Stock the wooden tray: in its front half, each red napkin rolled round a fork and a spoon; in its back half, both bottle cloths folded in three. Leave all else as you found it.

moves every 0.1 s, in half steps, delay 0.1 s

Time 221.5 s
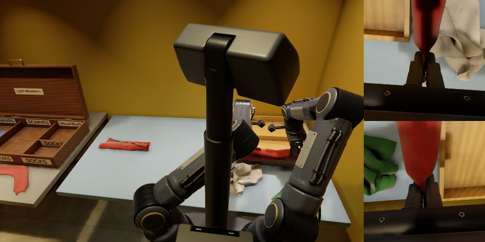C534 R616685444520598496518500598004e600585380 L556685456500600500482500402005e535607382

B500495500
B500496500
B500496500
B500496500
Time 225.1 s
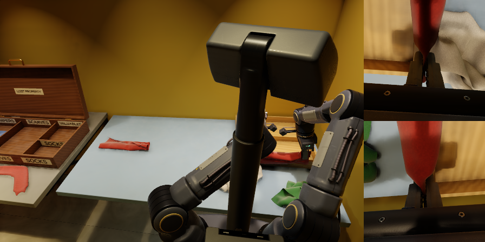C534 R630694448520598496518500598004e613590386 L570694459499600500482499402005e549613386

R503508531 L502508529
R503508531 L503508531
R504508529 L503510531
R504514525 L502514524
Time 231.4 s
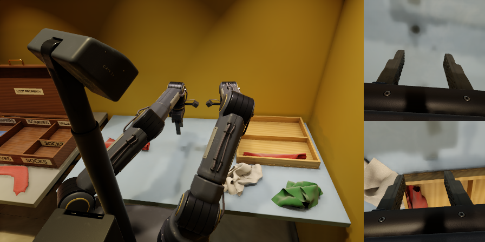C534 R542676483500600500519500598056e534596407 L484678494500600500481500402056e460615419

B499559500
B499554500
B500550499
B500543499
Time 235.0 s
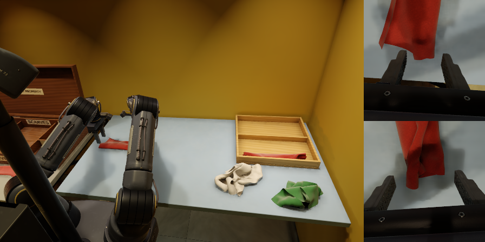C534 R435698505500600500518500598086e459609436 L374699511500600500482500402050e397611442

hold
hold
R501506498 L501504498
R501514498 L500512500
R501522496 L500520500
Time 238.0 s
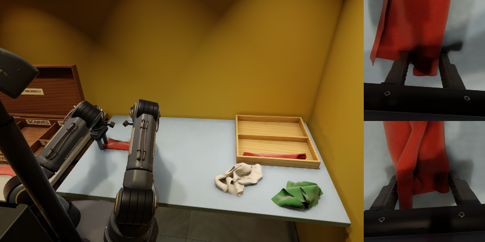C534 R435712504500600500518500598066e459616440 L375712512500600500482500402043e398618446

R501498498
hold
hold
hold
R501498498500500500503
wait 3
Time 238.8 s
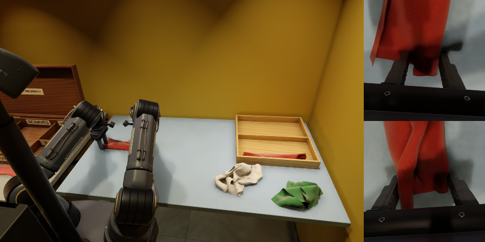C534 R435712504500600500518500598068e459616440 L375712512500600500482500402043e398618446

R499500497500500500497
hold
R499498497500500500509
R500498500
hold
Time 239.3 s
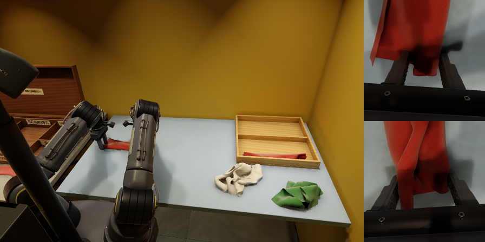C534 R435712504500600500518500598066e459616440 L375712512500600500482500402043e398618446

hold
hold
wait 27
R499498497503500499496 L501500498500500500496
hold
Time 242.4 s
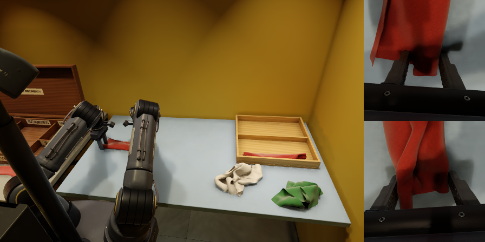C534 R435713504500600499518501598068e459616440 L375712512500600500482500402043e398618446

R501498498500500500500 L499500497500500500496
hold
hold
R499498497500500500496 L501500498500500500497
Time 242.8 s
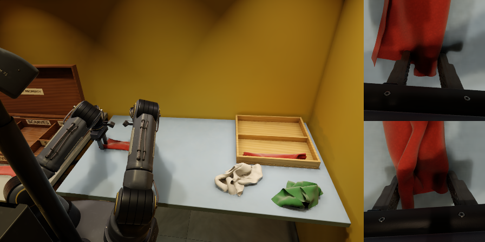C534 R435713504500600500518500598064e459615440 L375712512500600500482500402039e398617446

hold
R499498497500500500497
hold
hold
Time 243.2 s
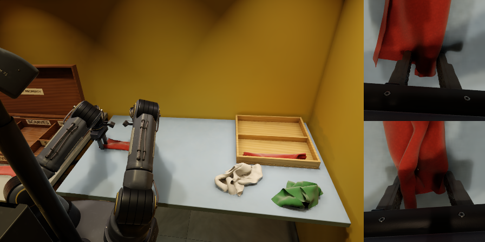C534 R435712504500600500518500598057e459615440 L375712512500600500482500402036e398617446

R501498498500500500496 L499500497500500500496
hold
R501500498500500500496
hold
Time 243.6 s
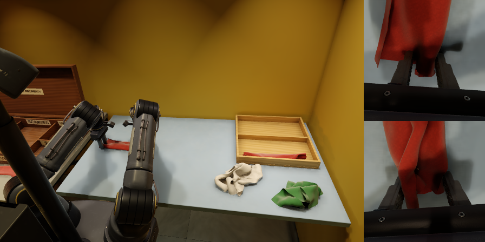C534 R435712504500600500518500598053e459615440 L375712512500600500482500402032e398617446

R501498498500500500497
hold
hold
R498498499500500500496 L501500498500500500496
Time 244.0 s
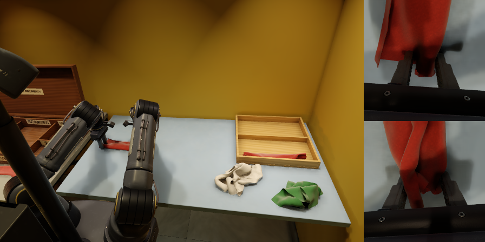C534 R435712504500600500518500598046e459615440 L375712512500600500482501402032e398617446

hold
R499500497500500500496 L499500497498500499496
R501500498 L499500497498500499497
hold
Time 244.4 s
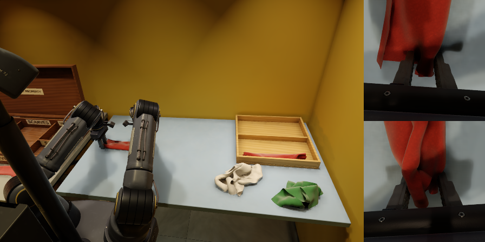C534 R435712504500600500518500598038e459616440 L375712512500600500482500402028e398617446

hold
hold
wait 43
R499498497502500501496 L501500498500500500496
hold
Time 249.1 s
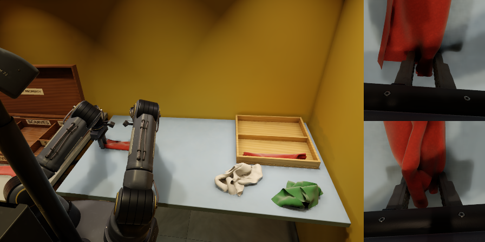C534 R435713504500600500518500598038e459616440 L375712512500600500482500402025e398617446

R501498498 L501500498500500500496
hold
L499500497500500500497
R501498498500500500496
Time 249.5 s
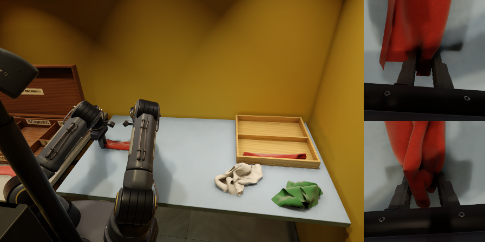C534 R435713504500600500518500598034e459615440 L375712512500600500482500402022e398618446

hold
R499498497500500500497
hold
hold
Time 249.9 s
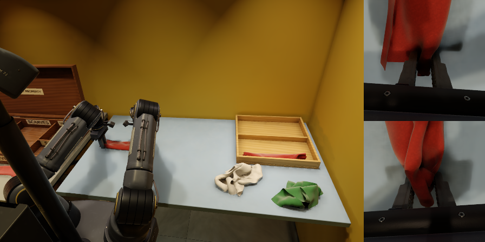C534 R435712504500600500518500598027e460615440 L375712512501600500482500402019e398617446

R500500500501500498496 L498500499500500500496
hold
R501498498500500500496 L499500497500500500496
L501500498500500500497
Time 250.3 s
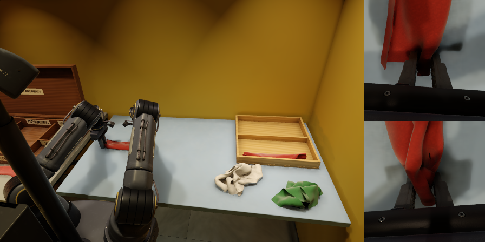C534 R435713504500600500518500598023e459615440 L375712512501600500482500402017e398617446

R499498497500500500497
R499500497
hold
hold
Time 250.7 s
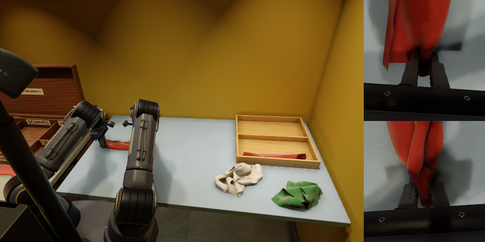C534 R435713504500600500518500598017e459615440 L375712512501600500482500402014e398617446

R501498498500500500496 L499500497502500501496
hold
R500498500500500500497 L498502499500500500497
hold
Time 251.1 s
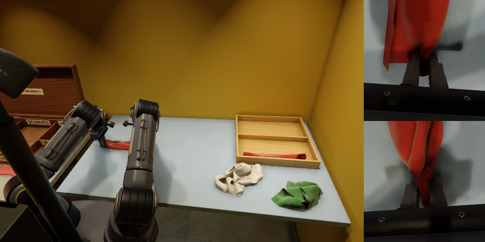C534 R435712504500600500518500598010e459615440 L375712512500600500482500402009e398617446

R499500497500500500497 L499502497500500500497
hold
R501500498500500500497
hold
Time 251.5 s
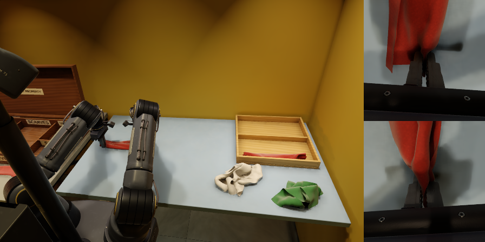C534 R435712504500600500518500598004e459615440 L375712512500600501482501402005e398617446

hold
hold
hold
R501500498500500500505
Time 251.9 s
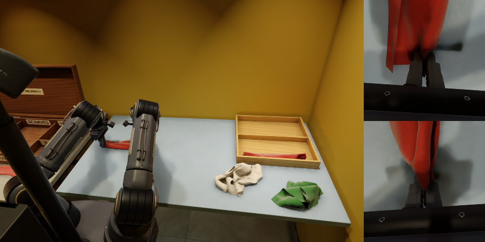C534 R435712504500600500518500598004e459616440 L375712512500600501482501402005e398617446

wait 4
R499498497 L499500497
R499492497 L499494497
R500484496 L499486497
R500470494 L500474496
R499462491 L500466494
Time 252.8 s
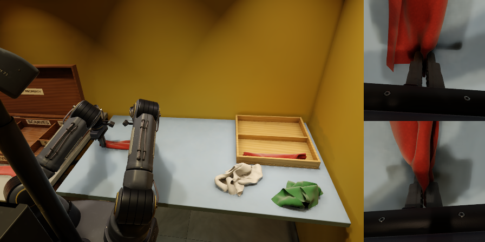C534 R435711504500600500518500598004e459615439 L375711512501600500482500402005e398617445

R500460487 L501462492
R502460484 L502462490
R503462480 L503464486
R505466476 L504466482
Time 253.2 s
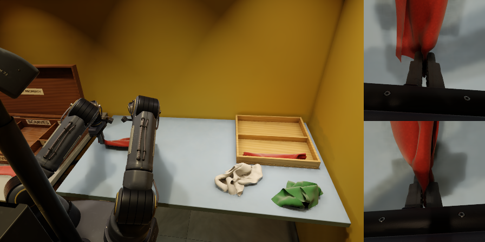C534 R435703502500600500518500598004e461609436 L375704510500600500482501402005e398612442

R506470472 L506468479
R507474471 L508474478
R507480475 L508480479
R504488482 L506486485
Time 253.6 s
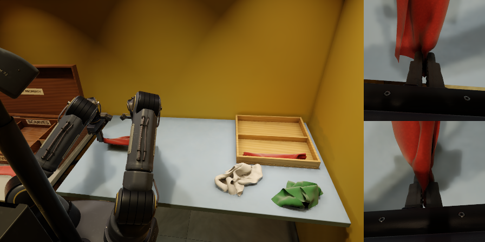C534 R436697496500600500518500598004e463602431 L376697506500600500482501402005e400607437

R504494491 L503492493
hold
hold
hold
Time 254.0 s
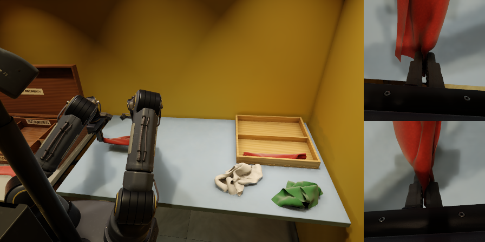C534 R437695494500600500518500598004e464600429 L377695504500600500482500402005e400606436

R499498497
hold
hold
hold
hold
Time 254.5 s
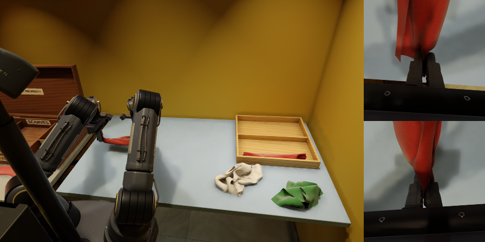C534 R437695494500600500518500598004e464600429 L377695505500600500482500402005e400606436

R512496490501500498500 L512496490
R529494481 L527494480
R547490471500500496500 L545490470
R562488461498500493500 L559488462
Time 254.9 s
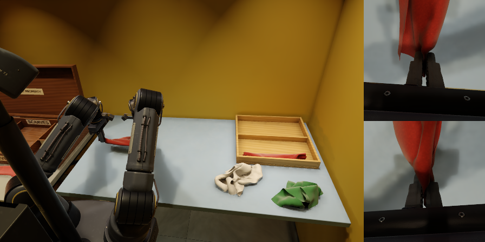C534 R441694491501600500518500598004e465599428 L381695502500600500482501402005e402605433

R567486457498500493500 L567486457
R568486455498500493500 L568486455e528488453
R566486456498500495500 L566488456e523490455
R567486457498500493500 L567486457
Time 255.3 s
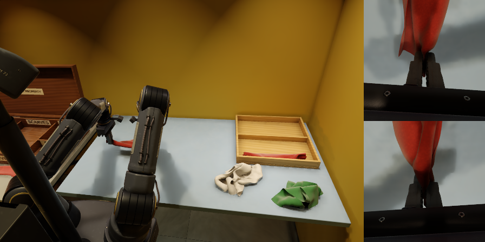C534 R456692482506600499518500598004e472593420 L396692493500600501482501402005e409602423

R567488459498500493500 L565486458
R566486456498500493500 L566486456
R566486456498500493500 L566488456
R567486457498500493500 L566488456
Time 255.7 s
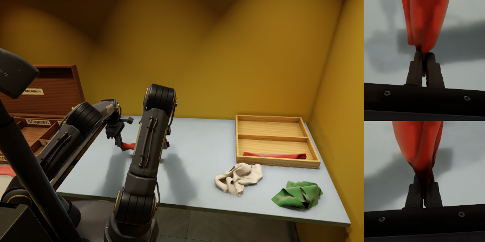C534 R470689473511599498518500598004e478588411 L411689484500600501482501402005e414601412

R567486457498500493500 L566486456
R566486456500500494500 L566486456
R563486457500500494500 L565488458
R567486457498500493500 L565488458
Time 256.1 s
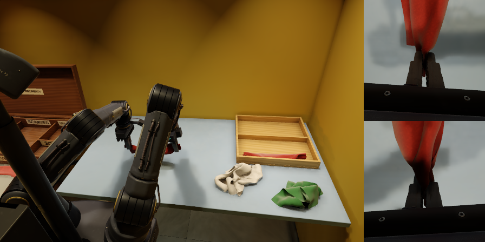C534 R485687464515599498518500598004e482584402 L425687474500600500482500402005e418601401

R565488458498500493500 L565486458
R563488457498502493500 L562488459
R549488465498500495500 L549490467
R532490478499500497500 L532492478
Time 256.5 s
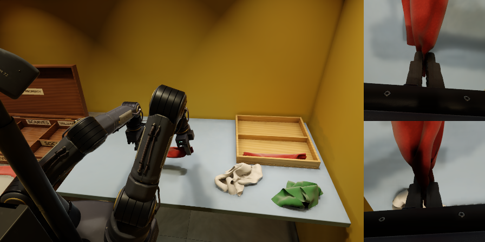C534 R500684454520598496518500598004e486581392 L440684465500600501482501402005e422603391

R515496489499500497500 L515494489
hold
R498498499 L498500499
hold
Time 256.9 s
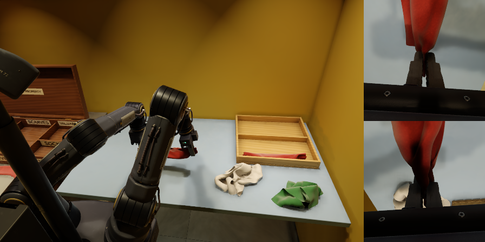C534 R503684453521598496518500598004e486581391 L443684463500600500482500402005e422604390

hold
hold
L496498499
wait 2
B500499500
B500498500
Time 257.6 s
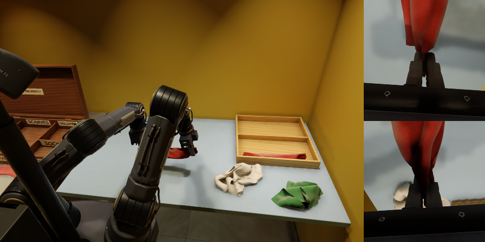C534 R503684453521598496518500598004e486580391 L443684463500600500482500402005e422604390

B500497500
B500497500
B500497500
B500497500
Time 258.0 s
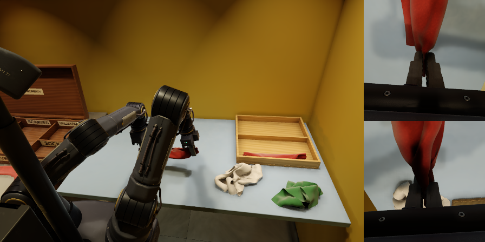C534 R504684452521598496518500598004e487581391 L444684463500600500482500402005e423604390

B500497500
B500496500
B500496500
B500495500
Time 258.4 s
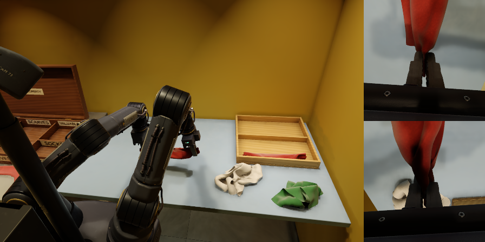C534 R505684452521598496518500598004e489581391 L445684463500600500482500402005e425604390

B500495500
B500495500
B500495500
B500495500
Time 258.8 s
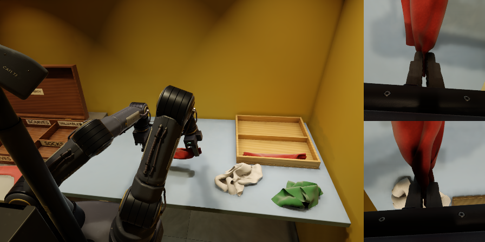C534 R508684452521598496518500598004e491581391 L448684462500600500482500402005e427604389

B500495500
B500495500
B500495500
B500495500
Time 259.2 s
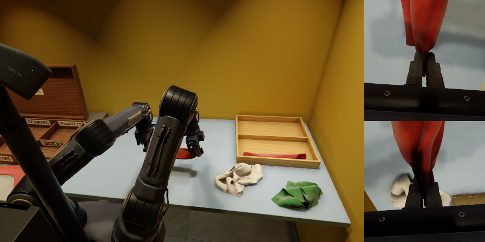C534 R510684451521598496518500598004e493581390 L450684462500600500482500402005e429604389

B500495500
B500494500
B500494500
B500495500
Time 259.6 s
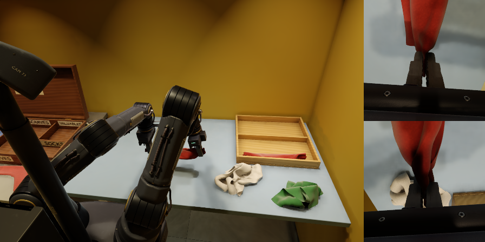C534 R512684451521598496518500598004e495581390 L452684462500600500482500402005e431604389

B500496500
B500495500
B500495500
B500496500
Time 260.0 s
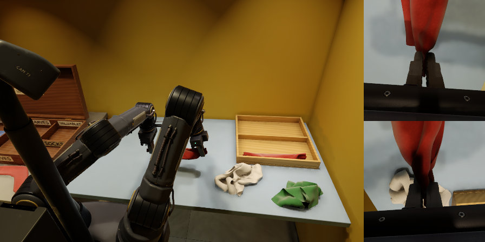C534 R514684451521598496518500598004e497580389 L454684461500600500482500402005e433604388

B500496500
B500496500
B500497500
B500497500
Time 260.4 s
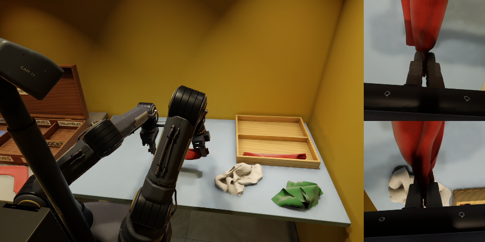C534 R516684450521598496518500598004e499581389 L456684461500600500482500402005e436604388

hold
B500498500
B500498500
hold
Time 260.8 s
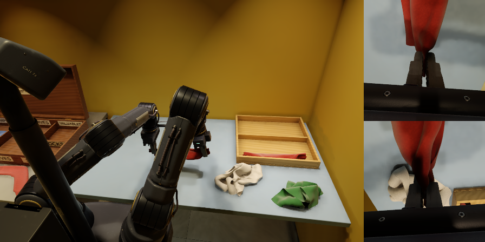C534 R517684450521598496518500598004e500581389 L457684461500600500482500402005e436604388

B501499500
hold
hold
hold
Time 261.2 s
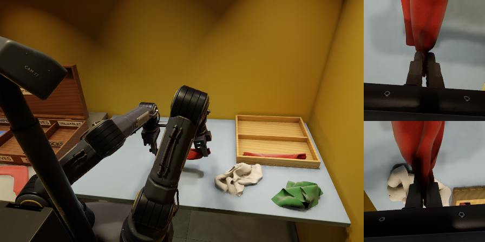C534 R517684450521598496518500598004e501580389 L457684461500600500482500402005e437604388

B499499500
hold
B500498500
B500498500
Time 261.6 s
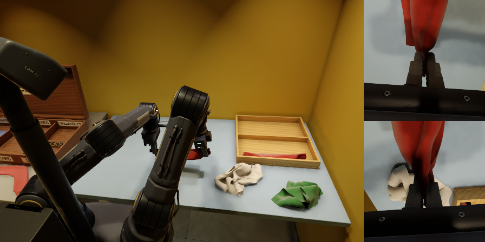C534 R518684450521598496518500598004e501580389 L458684460500600500482500402005e437604387

B500497500
B500497500
B500497500
B500497500
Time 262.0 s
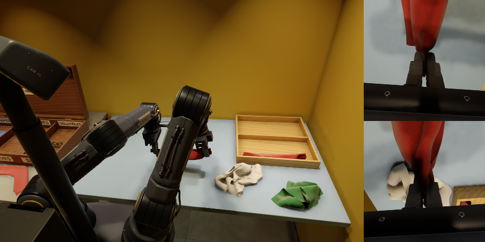C534 R519684450521598496518500598004e502581389 L459684460500600500482500402005e438604387

B500496500
B500496500
B500495500
B500495500
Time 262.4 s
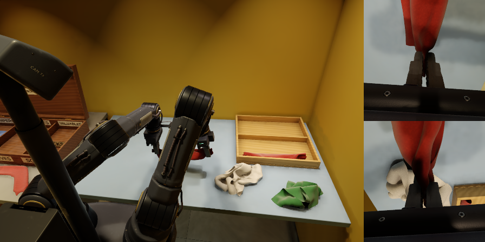C534 R521684449521598496518500598004e504581388 L461684460500600500482500402005e440604387

B500495500
B501495500
B501495500
B500495500
